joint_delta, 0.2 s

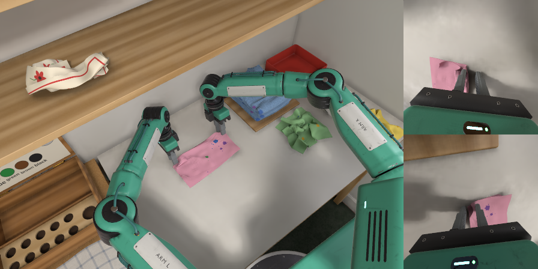R joints 99 13 -113 59 118 -88 -51, 692 -92 24, -26 0 -97, -97 -4 26, 23. L joints 94 20 -103 64 108 -92 -45, 684 135 23, -26 -1 -97, 97 5 -26, 23. Torso joints 474. Base. Camera 134 279 938, 52 -26 -81, -53 -84 -7

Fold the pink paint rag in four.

R497491501475501492487511 L507490488478512500486511 T501 B500500500
